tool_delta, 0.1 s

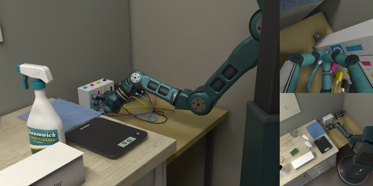R -199 556 1266, -67 52 53, 33 -43 84, 2, tips 0 -13 152, 1 1 146, -12 7 152. Base. Camera 607, -1 36 93, 100 3 0

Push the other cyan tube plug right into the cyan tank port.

R502502508500500500519t500525484i483490485m532481473 B500500500
